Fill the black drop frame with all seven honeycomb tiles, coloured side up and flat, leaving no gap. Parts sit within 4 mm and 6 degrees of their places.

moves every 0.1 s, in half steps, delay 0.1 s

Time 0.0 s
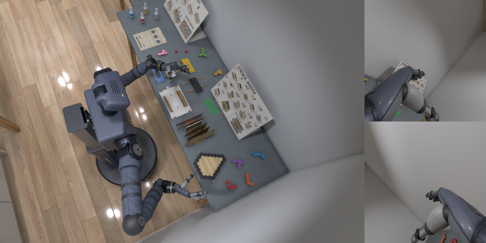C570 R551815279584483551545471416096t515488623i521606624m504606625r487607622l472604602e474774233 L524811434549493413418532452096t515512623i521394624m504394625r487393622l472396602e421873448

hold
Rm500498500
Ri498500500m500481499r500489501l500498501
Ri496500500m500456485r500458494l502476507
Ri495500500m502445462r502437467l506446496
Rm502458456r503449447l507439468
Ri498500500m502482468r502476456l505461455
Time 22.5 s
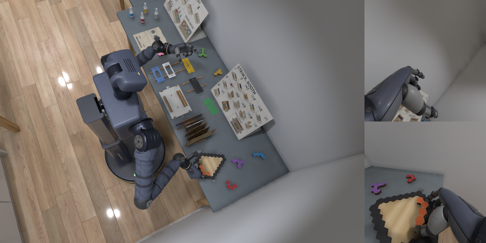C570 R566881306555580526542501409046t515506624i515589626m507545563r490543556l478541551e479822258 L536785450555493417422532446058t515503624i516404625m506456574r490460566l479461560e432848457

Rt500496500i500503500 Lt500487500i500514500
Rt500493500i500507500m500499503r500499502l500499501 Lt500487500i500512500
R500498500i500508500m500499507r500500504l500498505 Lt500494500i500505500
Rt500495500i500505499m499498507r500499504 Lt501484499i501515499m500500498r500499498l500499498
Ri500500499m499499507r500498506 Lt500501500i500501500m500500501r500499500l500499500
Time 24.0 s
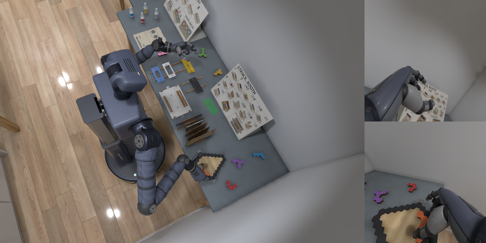C570 R572867300550583525546499411059t515496624i515596626m506543574r490540566l479539559e485812252 L542799463570513430429528435030t515484624i515422625m506456574r490460566l478461560e429846459

R544446459489488509500 L528574569514472525500
R535458467488492508500e511478491 L527574571512472524500
R524470476491494505500e499498498 L527574571511472525500
R514482485495496504500e497500500 L528574569509472526500
R505492493 L529574567509472526500
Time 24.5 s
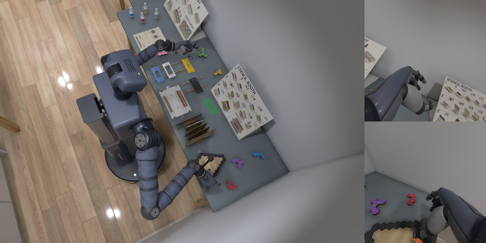C570 R581856291542588522554495416059t515496624i515596626m506543574r490540566l479539559e490801247 L549820483579537451442522422030t515484624i515422625m506456574r490460566l478461560e431847460

L531574566508472528500
L532574568508472528500
L532574570505470527500
L532574570504470529500
L530574569502472527500
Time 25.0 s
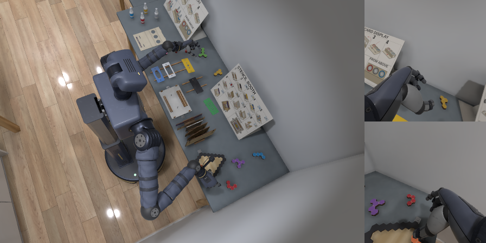C570 R581855291541588521554495416059t515496624i515596626m506543574r490540566l479539559e490801247 L557841503577558474459514410030t515484624i515422625m506456574r490460566l478461560e443847457

L530574569501472528500
L532576568498472528500e568480508
L532578568498472528500e565470520
L530582562498470528500e565466520
L526582552497470527500e565460523
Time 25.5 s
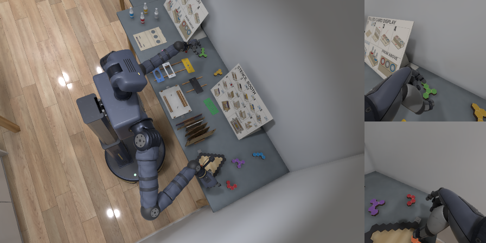C570 R581855291542588521554495416059t515496624i515596626m506543574r490540566l479539559e490801247 L565863522564577491480506402030t515484624i515422625m506456574r490460566l478461560e460843458

L519574534496476522500e557464517
R502500499 L510558518496482517500e540472510
L504538505496488511500e524484506
hold
L498502501
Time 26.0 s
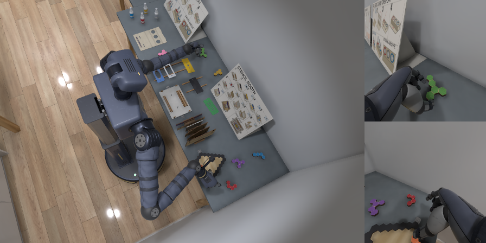C570 R581855290542588521554495416059t515496624i515596626m506543574r490540566l479539559e490801247 L568878528552586498497500400030t515484624i515422625m506456574r490460566l478461560e472835462

hold
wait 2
L505502493t500495500i500505500
L509506487
L506510489t500495500
L502512496t500496500i500504500
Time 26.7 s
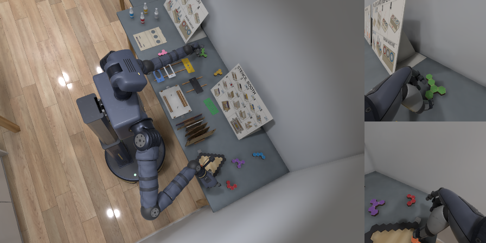C570 R581855291542588521554495416059t515496624i515596626m506543574r490540566l479539559e490801247 L569879527551586498497500400025t515481624i515425625m506456574r490460566l478461560e473835462

L500514500t500496500
L500516500i500504500
L500512500t500497500i500503500
L502506499t500496500i500503500
L500502500i500503500
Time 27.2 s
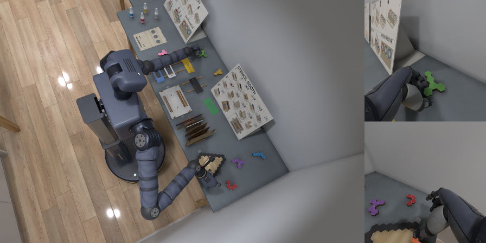C570 R581855291542588521554495416059t515496624i515596626m506543574r490540566l479539559e490801247 L569883527552586498497500400018t515476624i515430625m506456574r490460566l478461560e474835461

Lt500496500i500503500
Lt500496500i500503500
Lt500496500i500503500
L500500500t500496500i500504500
Lt500499500
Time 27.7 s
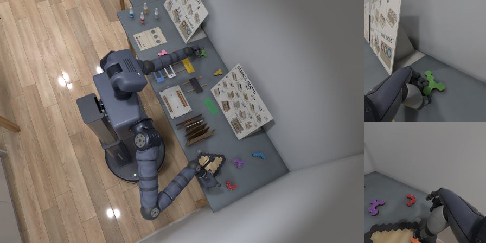C570 R581855290542588521554495416059t515496624i515596626m506543574r490540566l479539559e490801247 L569883527552586498497500400011t515471624i516434625m506456574r490460566l478461560e474835461

L500498500t500498499i500502499
R500500503 L500494500500502500500t501494498i501505498m500500498r500500498l501500498
R501496520502496499500 L500480500500504500500t501489497i501509497m500500497r500500497
R506490540502490496500 L500462500500506500500m500500497l501500497
R511482565503484495500e537496503 L500436500500512500500i501509498m500500497r500500497
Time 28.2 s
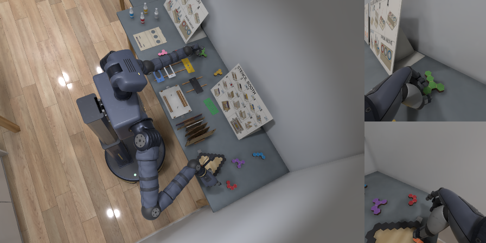C570 R581855293542588523556495417059t515496624i515596626m506543574r490540566l479539559e491801247 L569880526551586497495500400008t515469624i516435625m506456572r490460564l479461558e473835461

R512478585505480493500e554492504 L499416498500518500500m500500497r500500497l501500497
R513476597506478492500e564494510 L497404497500524500500m500500497
R514474602506478492500 L499400493500528500500m500500497r500500497l500500498
R515472603506476492500 L498398489500528500500m500500497l500500498
R517474602508476493500 L496398483500528500500
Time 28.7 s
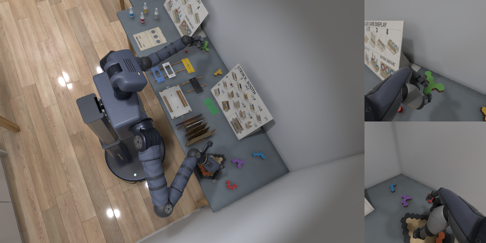C570 R585849317542584534569494428059t515496624i515596626m506543574r490540566l479539559e505801249 L569856525550586488476501403008t515469624i516435625m506456567r490460560l479461554e470834467

R515474603508476493500 L493400474497528500500m500500497r500499497l500499498
R515474603508478493500 L493406464497528500500e494480529
R517476605509478495500 L488420447500528500500
R517476605509476495500 L485436431500528500500m500499498r500499499l500499499
R514476599509476495500e537544558 L482462415498528501500
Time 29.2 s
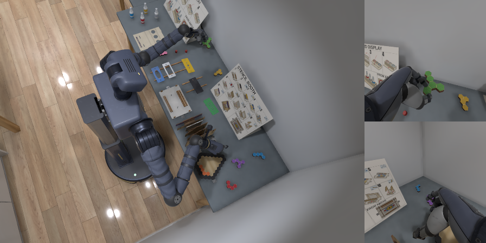C570 R589842346538579548582494444059t515496624i515596626m506543574r490540566l479539559e517815262 L566833514545586476452501412008t515469624i516435625m507456564r490459557l479460552e468829474

R513478589509478495500e535534552 L481484405498526501500
R511482567507484496500e525524542 L480498406497526500500r499499499l500499499
R508488546506488498500 L482500415499526498500
R503494524 L486500435499522498500
L490502455498516501500
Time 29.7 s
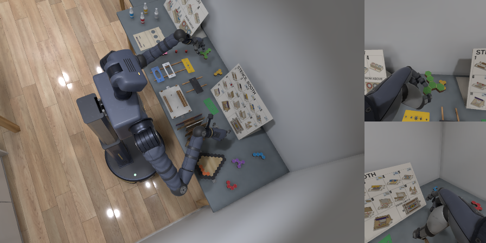C570 R592837365533575558590494457059t515496624i515596626m506543574r490540566l479539559e524824274 L561829491539586466433501426009t515469624i516435625m507455563r490458556l478458551e463834471

L496500477498508501500
hold
hold
hold
B499500500
B490500499
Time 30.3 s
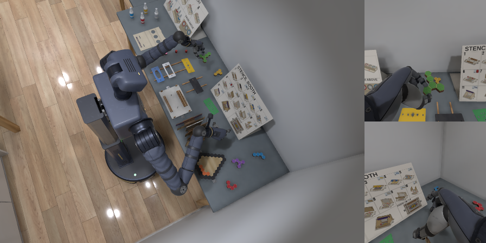C570 R592837365533575558590494457059t515496624i515596626m506543574r490540566l479539559e525824275 L560829486536586464429500429009t515469624i516435625m507455563r490458556l478458551e462835470

B475500498
B462500498
B457500497
B461500497
B475500498
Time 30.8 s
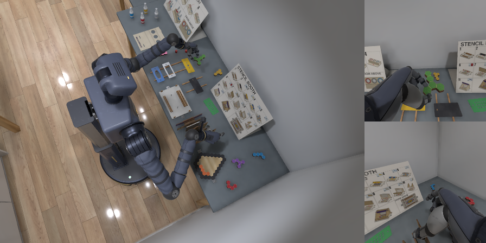C570 R579837358533575558590494457059t515496624i515596626m506543574r490540566l479539559e512824269 L548829480536586463429500430009t515469624i516435625m507455563r490458556l478458551e450835464

B491500498
B500500491
B502500481
L500498497500502500500 B501500469
R493496492 B500500459
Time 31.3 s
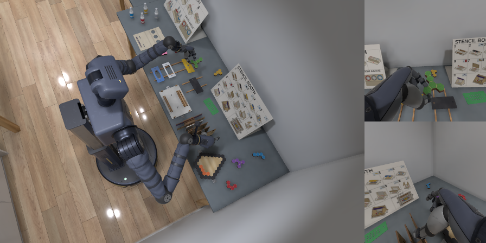C570 R574837352535575557589494454059t515496624i515596626m506543574r490540566l479539559e503824264 L547830474535586462427500432009t515469624i516435625m507455563r490458556l478458551e447835461

L498496494 B499500449
B500500440
R503500500 B500500433
L502502499 B500500428
B500500424
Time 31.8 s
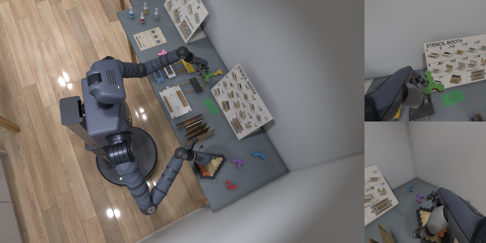C570 R569837322545575549578494437059t515496624i515596626m506543574r490540566l479539559e483824250 L567829447527586456415500448009t515469624i516435625m507455563r490458556l478458551e467835454

L497498497 B500500420
R499500498 B500500419
B500500420
B500500422
B500500425
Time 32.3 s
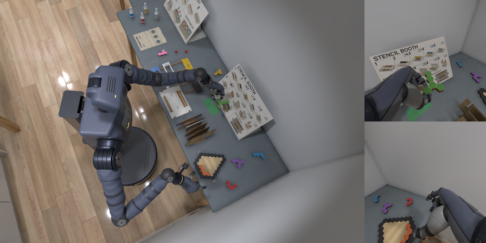C570 R552837282557575534556494418059t515496624i515596626m506543574r490540566l479539559e449824237 L587829402513586450403500475009t515469624i516435625m507455563r490458556l478458551e493835438

B500500430
B500500437
B500500445
B500500453
L501498504 B500500463
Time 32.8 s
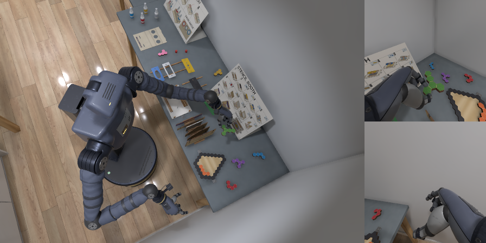C570 R529837252564575519534494406059t515496624i515596626m506543574r490540566l479539559e418824235 L592829361500586449400500500009t515469624i516435625m507455563r490458556l478458551e511835419

R503500503 B500500474
B500500485
R503500503 L501502504
hold
L500500503
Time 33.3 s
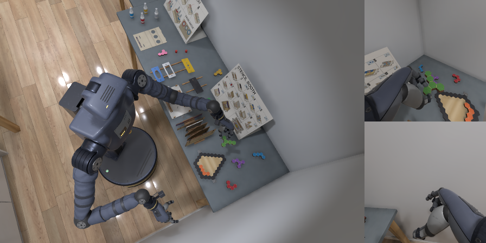C570 R520837244565575513526494404059t515496624i515596626m506543574r490540566l479539559e408824237 L592829347496586449400500509009t515469624i516435625m507455563r490458556l478458551e516835411

hold
hold
L495510494500512500500
L492524488500524500500
L487538482500532500500
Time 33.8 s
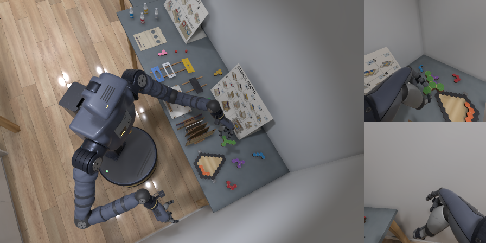C570 R520837244565575513526494404059t515496624i515596626m506543574r490540566l479539559e409824237 L592830347494586449401500512009t515469624i516435625m507455563r490458556l478458551e516835412

L481550474500536500500
L477560467500538500500
L474566464500538500500
L472568461500540500500
L472570461498540501500
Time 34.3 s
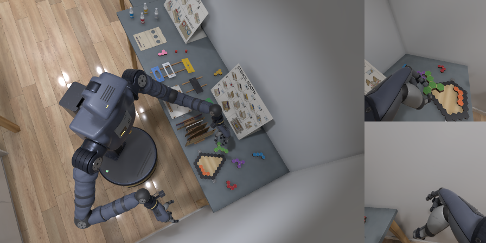C570 R521837244565575513526494404059t515496624i515596626m506543574r490540566l479539559e409824237 L586844340478586454410500543009t515469624i516435625m507455563r490458556l478458551e514836413

L473570463497538500500
L471568464499538498500
L471568464500538500500
L474568464500538500500
L478566469500538500500
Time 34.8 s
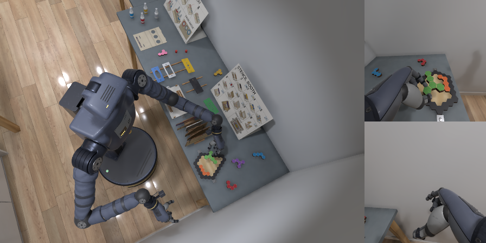C570 R520837244565575513526494404059t515496624i515596626m506543574r490540566l479539559e409824237 L578863330463586465431500573009t515469624i516435625m507455563r490458556l478458551e515836407

L485558476500536500500
L491546487500528500500
L496534495500516497500
L499518498500508497500
hold
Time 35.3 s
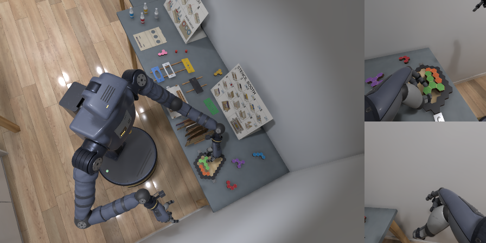C570 R521837244565575513526494404059t515496624i515596626m506543574r490540566l479539559e409824237 L574877325454586476454500589009t515469624i516435625m507455563r490458556l478458551e519833399

L500500500500500500500
hold
hold
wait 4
Lt499491497i501510497r500499500
hold
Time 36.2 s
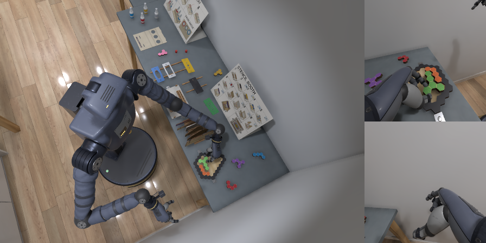C570 R521837244565575513526494404059t515496624i515596626m506543574r490540566l479539559e409824237 L574878325454586477455500589009t515469624i516435625m507455563r490458556l478458551e519833398

hold
L499500496497498505500
L496502493494496508500
L496502490492496509500
L495504491492496509500t502491498
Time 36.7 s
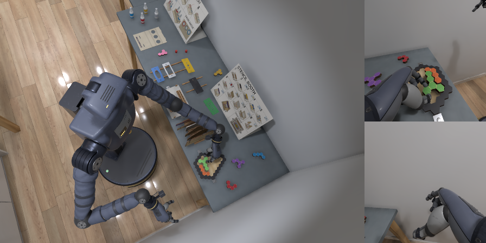C570 R521837244565575513526494404059t515496624i515596626m506543574r490540566l479539559e409824237 L574878324452584474454501589009t514469624i515436625m507455563r490457556l478458551e519833397

L498506494
L499510498498498501500
L499506498
L499504498500498500500
L500502497
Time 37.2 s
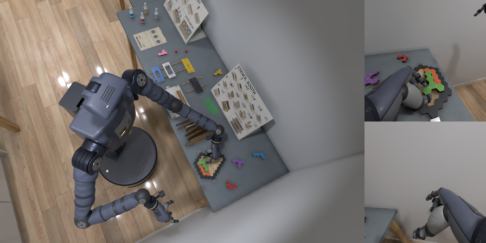C570 R521837244565575513526494404059t515496624i515596626m506543574r490540566l479539559e409824237 L573880322449581470452502587009t515469624i515436625m507455563r490457556l478458551e519833396

L500502500
L500504500
L500506500
L499506498500502500500
L499506498500504500500
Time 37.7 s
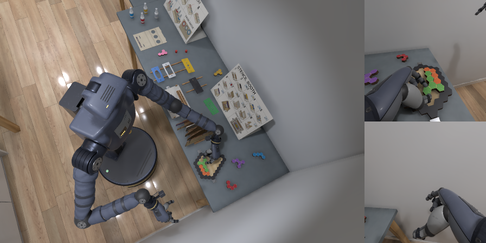C570 R521837244565575513526494404059t515496624i515596626m506543574r490540566l479539559e409824237 L573881322449581470451502587009t515469624i515436625m507455563r490457556l478458551e518833396

hold
hold
hold
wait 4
Lt501495499i501504499
Lt501500500i500501500
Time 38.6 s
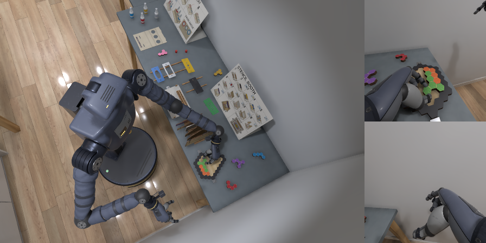C570 R521837244565575513526494404059t515496624i515596626m506543574r490540566l479539559e409824237 L573881322449581471453502588009t515469624i515436625m507455563r490457556l478458551e519832395

Lt500502500i500498500
Lt500503500i500497500
Lt500504500i500496500
Lt500509500i500492500m500501503r500501502l500501501
Lt500512500i500491500m500501507r500500504l501503503
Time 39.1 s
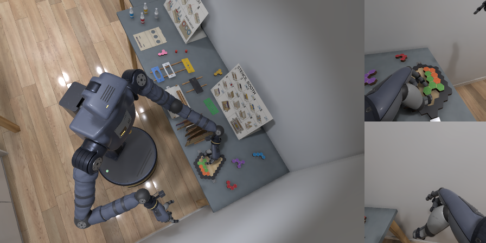C570 R521837244565575513526494404059t515496624i515596626m506543574r490540566l479539559e409824237 L573881322449581471453502588014t515473624i515432625m507455563r490457556l478458551e519832395

Li500492500m500501508r500501504l500501504
Lm500501507r500503504l501501503
Lm500500505r500502504l501501506
Lt500502500r500502504
Lr500500502
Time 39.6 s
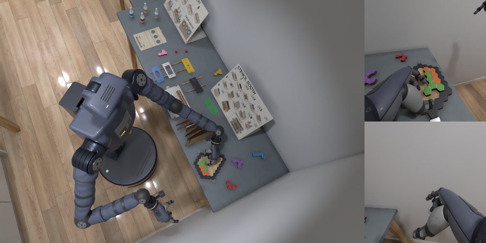C570 R521837244565575513526494404059t515496624i515596626m506543574r490540566l479539559e409824237 L573881322449581471453502588029t515483624i515422625m507457572r490460562l479461556e519832395

L500498500r500500502
L500496500t500502501m500500501r500500502
L500484500500498500500r500500502
L498464501500494500500
L500438506500484500500t500499500
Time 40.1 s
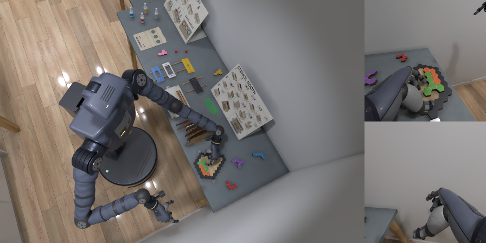C570 R521837244565575513526494404059t515496624i515596626m506543574r490540566l479539559e409824237 L573880322449581471452502588031t515485625i515422625m507457574r490460566l479461559e519833395

L501414510500474500500
L497400515500468500500
L498392523498464501500
L502392530498462501500
L503396537498462501500
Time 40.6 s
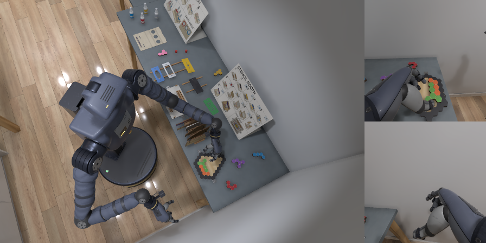C570 R521837244565575513526494404059t515496624i515596626m506543574r490540566l479539559e409824237 L573857325458581459432502574030t515485625i515422625m507457574r490460566l479461559e514837406

L504400547500462503500
L506406559500462503500e496498530
L506412569500464500500e499496530
L509420577500464500500
L510428584498464501500
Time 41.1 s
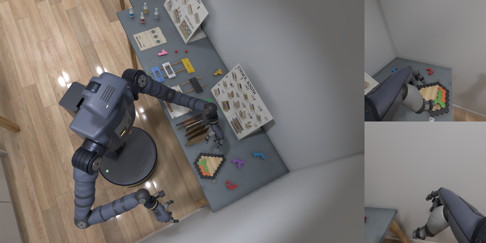C570 R520837244565575513526494404059t515496624i515596626m506543574r490540566l479539559e409824237 L575831338475581447411502545030t515485625i515422625m507457574r490460566l479461559e512837415

L510438591500462503500
L511450599501462502500
L512458603501464502500
L514464604498464501500
L512470606498462501500
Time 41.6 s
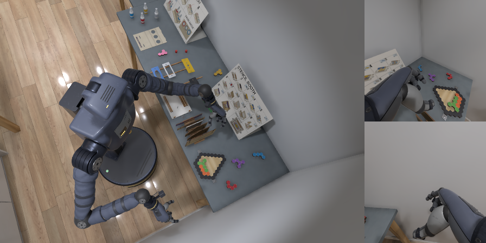C570 R521837244565575513526494404059t515496624i515596626m506543574r490540566l479539559e409824237 L578815363494581441401502512030t515485625i515422625m507457574r490460566l479461559e511835427

L514478607501462502500
L515484609501464502500e481496533
L515490609500464500500
L513494610500462500500
L513498610501462502500
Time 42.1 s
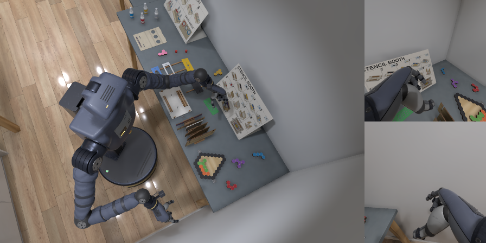C570 R521837244565575513526494404059t515496624i515596626m506543574r490540566l479539559e409824237 L582809392515580442403501477030t515485625i515422625m507457574r490460566l479461559e505834437

L514500607501462502500
L514506607500462500500
L515510609500462500500
L514514607500462500500
L515518606500462500500
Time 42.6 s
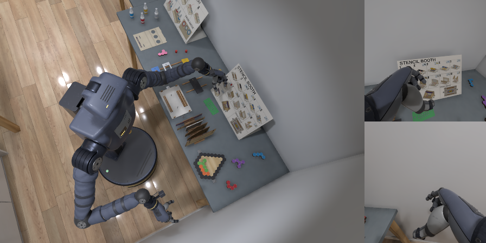C570 R521837244565575513526494404059t515496624i515596626m506543574r490540566l479539559e408824237 L586810421534580450416501445030t515485625i515422625m507457574r490460566l479461559e499834443

L514524604500462500500
L512532603501462502500
L514540599501460502500
L514548596500460500500
L513556592502462499500
